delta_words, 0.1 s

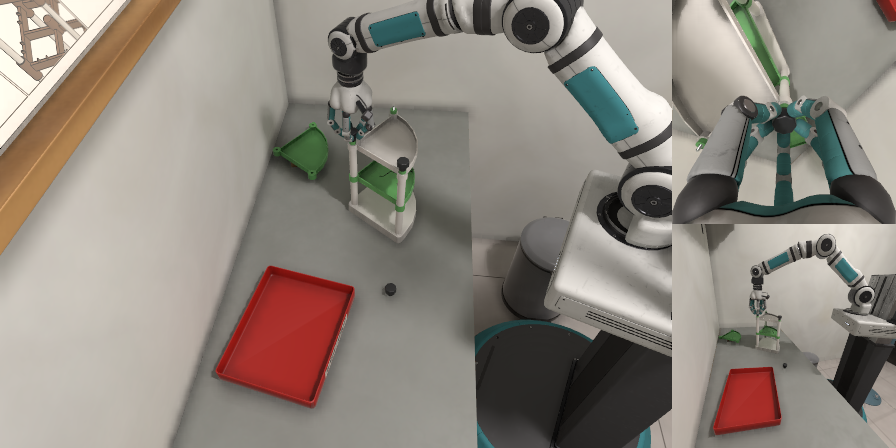R -1 815 981, 1 100 0, -83 0 55, 23, tips 0 -19 146, 19 -6 146, 12 16 146, -12 16 146, -18 -6 146. Base. Camera 1110, -4 77 64, 100 5 0

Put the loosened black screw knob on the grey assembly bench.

R up 1 ccw 26 close 15t500511495i486504492m491488492r509488491l515506491 B500500500
